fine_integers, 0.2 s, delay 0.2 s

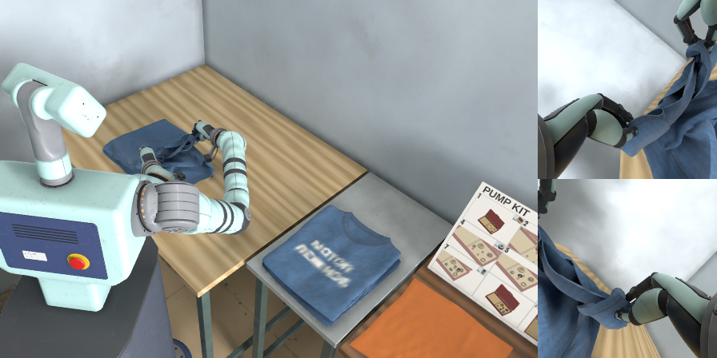R 630 -140 107, 40 47 -78, 51 59 62, 0, tips 13 31 105, 19 44 106, 1 41 106. L 479 -13 107, 51 35 -78, -65 -44 -62, 1, tips 15 -36 102, 19 -50 106, 3 -49 105. Base. Camera -647 -492 1174, 72 5 -69, 12 -99 5
62966,-13968,10716,9629,25966,9091,0,1265,3061,10537,1940,4364,10601,147,4096,10583,47936,-1333,10734,-22219,11762,-4057,61,1473,-3642,10219,1886,-5038,10581,342,-4888,10470,0,0,0

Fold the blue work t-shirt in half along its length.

62657,-14333,10162,9598,25992,8962,0,1483,5488,9545,1564,2692,9825,393,3403,10176,47684,-1760,10163,-22349,11804,-4066,0,1461,-4959,9645,1719,-3610,10013,374,-4300,10177,-8,-10,0
